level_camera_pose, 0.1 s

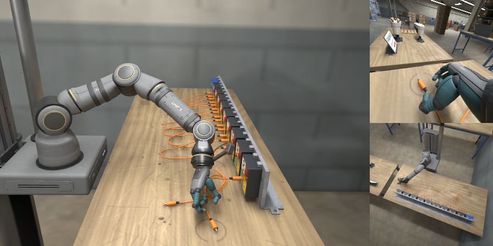R 85 526 635, 43 83 -36, -67 3 -74, 23, tips 14 15 91, 13 64 91, 5 36 62. Base. Camera 1422, 1 40 92, 100 -3 0
R521631409543583464433503426023t500500500i500500500m500500500 B500500500

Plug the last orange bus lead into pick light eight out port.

R521631409541582460427503432023t500499501
